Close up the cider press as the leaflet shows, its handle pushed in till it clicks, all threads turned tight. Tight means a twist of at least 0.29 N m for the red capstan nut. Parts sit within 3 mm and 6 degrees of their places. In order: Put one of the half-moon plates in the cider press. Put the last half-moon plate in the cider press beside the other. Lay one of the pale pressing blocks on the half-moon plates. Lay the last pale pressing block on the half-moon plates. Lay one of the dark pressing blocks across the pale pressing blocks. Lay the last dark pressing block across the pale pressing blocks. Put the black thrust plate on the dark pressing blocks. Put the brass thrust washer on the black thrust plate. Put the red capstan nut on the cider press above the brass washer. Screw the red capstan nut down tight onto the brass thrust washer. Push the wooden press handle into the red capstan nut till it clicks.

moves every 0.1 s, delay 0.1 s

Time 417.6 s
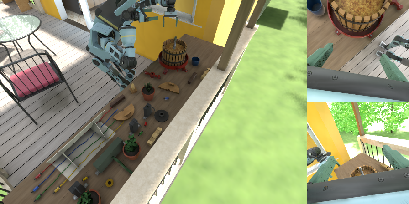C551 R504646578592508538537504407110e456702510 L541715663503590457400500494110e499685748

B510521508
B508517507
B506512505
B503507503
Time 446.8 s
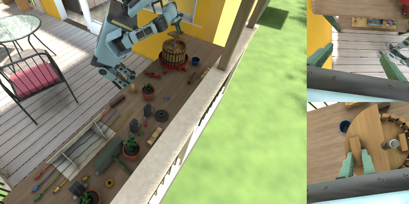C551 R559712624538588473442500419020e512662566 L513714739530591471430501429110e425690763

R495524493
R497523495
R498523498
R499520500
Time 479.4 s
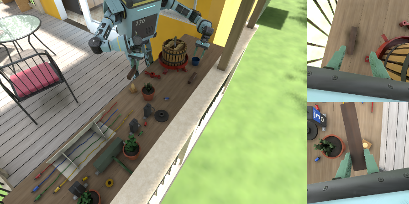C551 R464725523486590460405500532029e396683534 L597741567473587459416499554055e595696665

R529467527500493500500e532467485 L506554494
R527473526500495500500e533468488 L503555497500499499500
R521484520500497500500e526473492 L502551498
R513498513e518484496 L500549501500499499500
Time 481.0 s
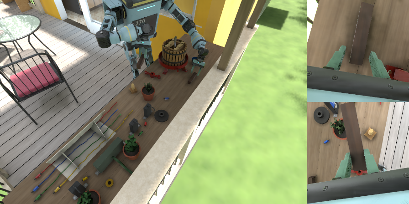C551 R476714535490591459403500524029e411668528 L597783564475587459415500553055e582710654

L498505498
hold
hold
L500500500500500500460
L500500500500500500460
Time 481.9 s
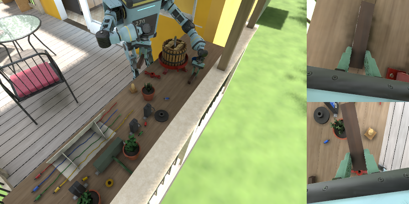C551 R477714535490591459403500524029e411668528 L596785563475587459415500553029e581711652

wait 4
L500491500
L501481502
L504473510500497500500
L506470519500495501500
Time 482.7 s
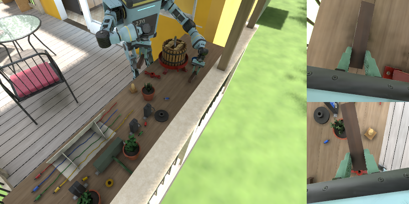C551 R476714535490591459403500524029e411668528 L597778564476588458414501551029e585709657

L508469528500494501500
L510469534500492501500
L511471537500491500500
L511472538500491500500
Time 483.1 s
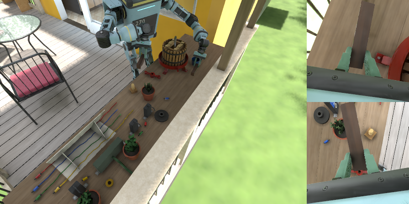C551 R477714535490591459403500524029e411668528 L600766577480587456409500542029e591705671

L511474538500492501500
L512475538500492501500
L511477536500493500500
L509479533500494500500
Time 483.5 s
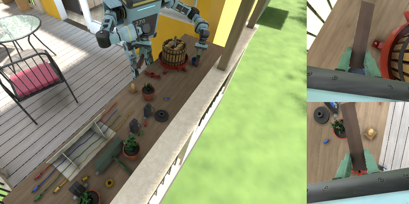C551 R477714535490591459403500524029e411668528 L605755593486587454405500530029e596697691

L507484525
L505489516
L502495508
hold
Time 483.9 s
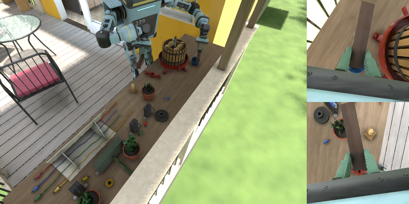C551 R476714535490591459403500524029e411668528 L608749603487588453403500526029e597690703

hold
B500499501
B500497507
B500493517
B500488530
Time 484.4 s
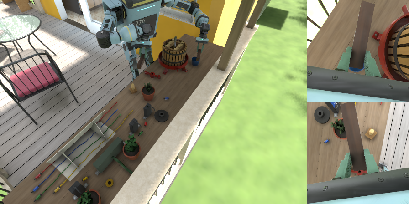C551 R478714534491590458402500522029e413668526 L608749606488587453403500524029e595689705

B501482542
B501478552
B501475560
B501472567
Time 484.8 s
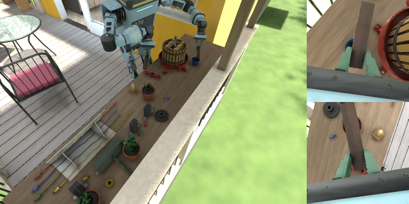C551 R489714532497591458400500507029e426668514 L606749622496587452400500509029e578689719

B502470572
B502468575
B502468576
B502469575
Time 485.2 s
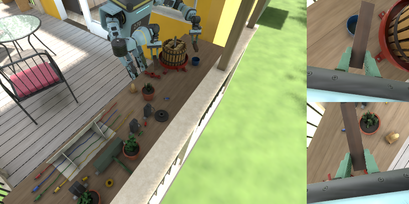C551 R503714531505591458401500487029e442668503 L600749643505587452401500489029e558689730

B502470572
B502473566
B501476558
B501480549
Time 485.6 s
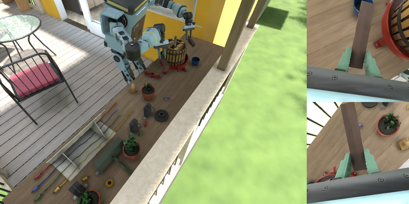C551 R518714533514591460406500466029e465668492 L590748663515587454405500468029e529689740

B500484539
B500489527
B500494515
hold
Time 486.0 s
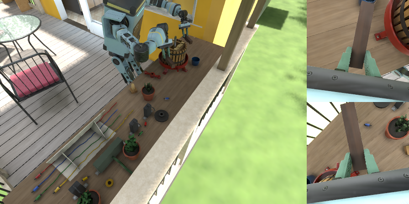C551 R526714536519591462410500456029e480668489 L582748672520588456409500458029e510689743

hold
hold
hold
hold
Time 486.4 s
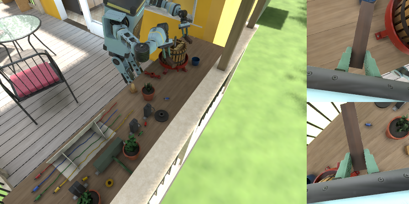C551 R526714536519591462410500456029e480668489 L583749673520588456409500458029e510689743

R501499512500499500500e510494506
R503498526500497500500e520487514
R505497539500493500500e529477523
R505496548500489500500e533469530
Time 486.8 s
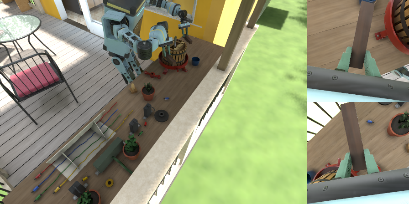C551 R527713543520591463412500453029e484666492 L583748673520588456409500458029e510690743

R505496553500487500500e534465537
R506495555500487500500e532464543
R506497555500487501500e529476544
R506497555500486501500e526491543
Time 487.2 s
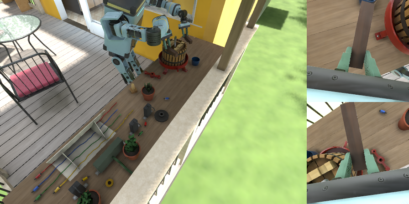C551 R529711567527590466422500437029e499651508 L583748673520588456409500458029e510689743

R506498555501486500500e523499543
R505500555501487500500e520501544
R505505552500488500500
R505510547500490499500
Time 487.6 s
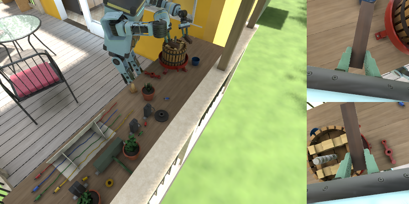C551 R532712594533591473438499421029e511649533 L583748673520588456409500458029e510689743

R503515530501494499500
R501516514
R501510504
R500503501500500500500
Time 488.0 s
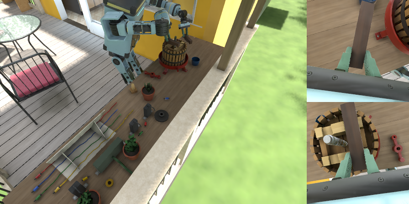C551 R533718603535591476442500418029e513653540 L583749673520588456409500458029e510689743

hold
hold
R504506502
R508513504500499500500
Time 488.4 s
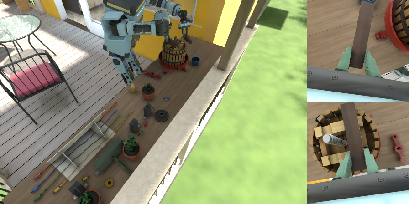C551 R533718603535591476442500418029e513653541 L583749673520587456409500458029e510689743

R507514504
R503511502500499499500
R500509501
R500509500
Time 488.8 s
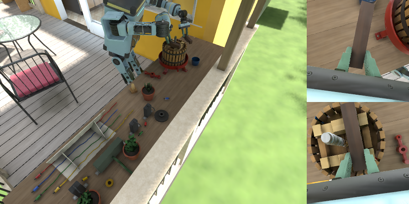C551 R536724604535590476444500417029e514657542 L583749673520588456409500458029e510689743

R500508500
R500507501
R500504501
R500503500500500500511
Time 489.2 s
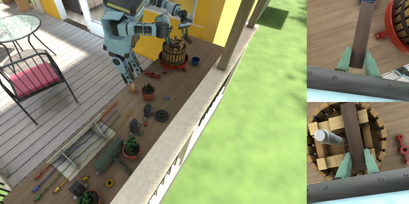C551 R536727604536590476444500417029e514659543 L583749673520588456409500458029e510689743

hold
hold
R500500500
hold
hold
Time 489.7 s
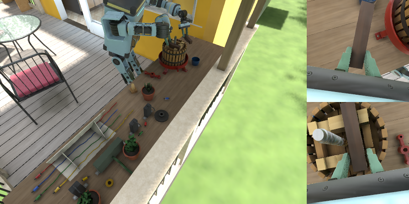C551 R536728604536590476444500417040e514659543 L583749673520588456409500458029e510689743

R498491501 L495493492500499500500
R495480502 L489484483500498500500
R493470501500501500500 L485475474500495500500
R492465497500502500500e497478496 L483471466500491500500
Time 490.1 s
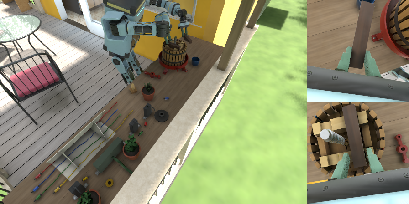C551 R534720605535590476443500418040e514655543 L579742666522588457411500454029e511688743

R490465482500504500500e494476484 L483468461500489500500
R489470466500507500530e490478471 L483467461500488500500
R490483453499511500500e485476464 L480467462500488500500
R492495447499514500500e482481461 L478466463500488500500
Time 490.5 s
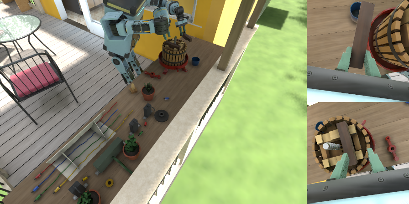C551 R530708595534590473437501422051e512648536 L572730651529588461419500441029e515690739

R493504446499515500500e482495459 L474468466499488501500
R495510445499515500500e481505459 L470471468499488501500
R496512446499515499500e479507460 L468472469500488500500
R496515447499515499500e477508462 L466476468500488500500
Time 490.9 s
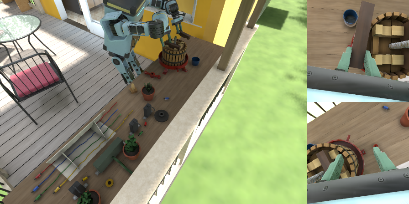C551 R527711568527590465419501441070e501644513 L558714634536587467433500426029e527692724

R496517447499515500500e476510464 L467488468500489500500
R497516448499515500500e474510466 L471499470500491500500e519506457
R496517448499515500500e473511469 L482511480e510501477
R497516448499515500500e471510471 L493516492500499500500e501501495
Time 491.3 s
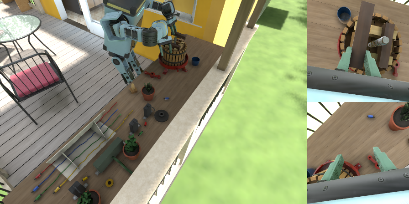C551 R526718544518589459408500461070e490649498 L547713622540587472443500418029e536694708

R497517449499515500500e471511474 L498513499e497503502
R497517449499515500500e471511476 L500505501
R496516448499515499500e471509479
R496517448499515499500e473511482
